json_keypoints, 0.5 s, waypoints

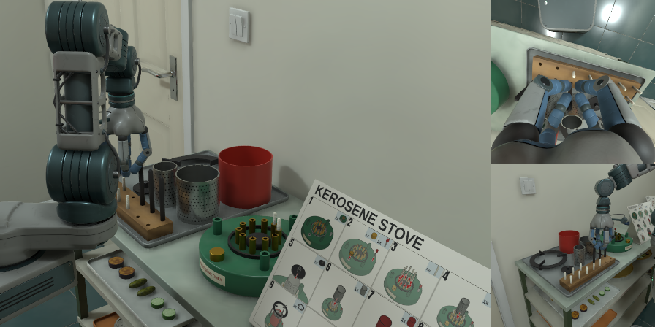R 418 64 146, 0 -1 -100, 68 73 -1, 16, tips 0 -18 157, 17 0 157, 0 18 158, -17 0 158. Camera -439 -1031 752, 70 59 -40, 65 -76 2
{"arm": {"points": [418.2, 64.3, 266.2, 405.7, 50.2, 146.3, 430.4, 77.0, 146.1], "thumb": [0.0, -17.7, 157.3], "index": [17.1, 0.0, 157.4], "middle": [0.0, 17.7, 157.9], "ring": [-17.4, 0.0, 157.5]}}

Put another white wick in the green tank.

{"arm": {"points": [417.5, 65.1, 192.6, 405.1, 51.5, 72.7, 429.4, 78.3, 72.6], "thumb": [0.0, -17.8, 157.3], "index": [16.8, 0.0, 157.4], "middle": [0.0, 17.8, 157.8], "ring": [-16.9, 0.0, 157.6]}}
